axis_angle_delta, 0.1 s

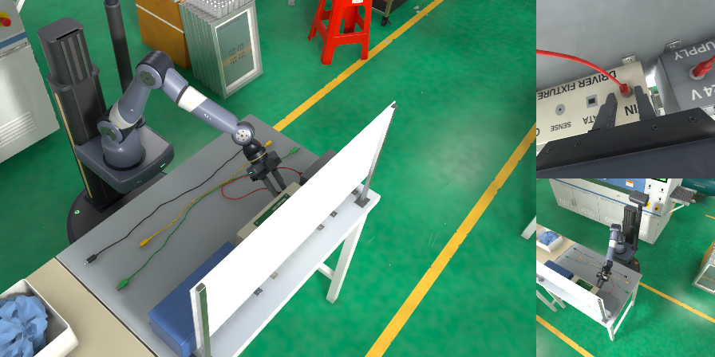R 699 157 72, 75 -1 -66, 1 100 -1, 31. Base. Camera 1277 -707 1345, -38 53 -76, 76 64 6

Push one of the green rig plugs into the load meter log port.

position: -1.4 -2.0 2.3; rotation: -0.01 0.01 -1.00 4.5
